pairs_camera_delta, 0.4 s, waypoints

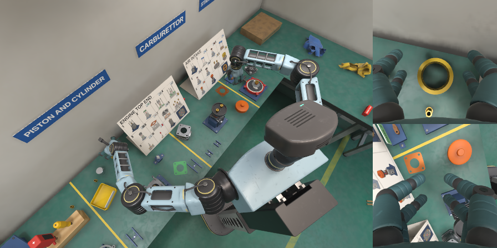R 287 -268 1129, 16 32 93, 47 81 -36, 26, tips 19 -21 131, 19 21 131, -19 21 131, -19 -21 131. L -455 138 1108, -57 7 82, 47 -79 39, 94, tips 18 55 131, 19 -55 131, -19 -55 131, -19 55 131. Base. Camera 1144, 0 -44 -90

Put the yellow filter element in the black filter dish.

R: position x=+39 y=-58 z=+21 rotation rx=+10.3 ry=+1.6 rz=-25.0 grip=+1 thumb thumb_x=+0 thumb_y=+0 thumb_z=+0 index index_x=+0 index_y=+0 index_z=+0 middle middle_x=+0 middle_y=+0 middle_z=+0 ring ring_x=+0 ring_y=+0 ring_z=+0 | L: position x=+0 y=+1 z=+1 grip=+1 thumb thumb_x=+0 thumb_y=+0 thumb_z=+0 index index_x=+0 index_y=+0 index_z=+0 middle middle_x=+0 middle_y=-1 middle_z=+0 ring ring_x=+0 ring_y=+0 ring_z=+0 | base forward=+0 left=+0 turn_left=+0.0
